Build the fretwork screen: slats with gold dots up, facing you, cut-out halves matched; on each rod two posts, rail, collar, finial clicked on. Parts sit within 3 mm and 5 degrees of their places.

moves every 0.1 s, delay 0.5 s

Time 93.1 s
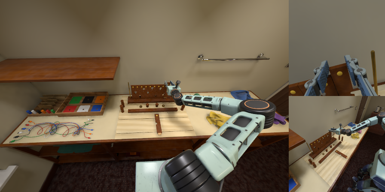C545 R552641431495522597600500505040e604582304

R500505501
R500505500
R500505500
R500505500
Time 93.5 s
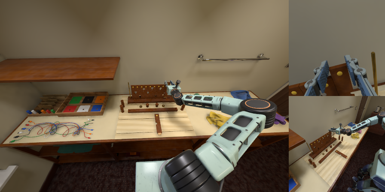C545 R552641431495522597600500505040e604582304

R500505500
R500505500
R500503500
hold
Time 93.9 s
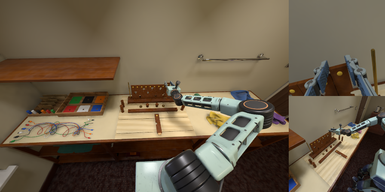C545 R552644432495522597600500505040e605585304

hold
R500500500500500500510
R500500500500500500508
hold
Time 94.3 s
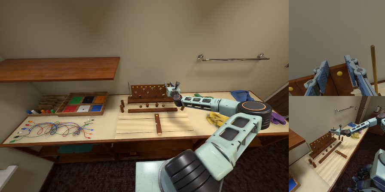C545 R552646432495522597600500505040e605586304

hold
R500498492
R501495476
R497498467495503499500
R489508466487507498500e487458508
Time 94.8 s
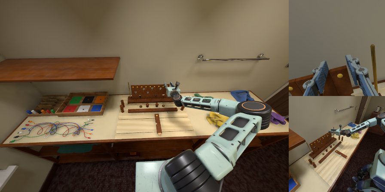C545 R552646432495522597600500505048e605586304

R480519471480510497500e472451525
R478525476476512496500
R479528479473512497500
R478531480471510498500
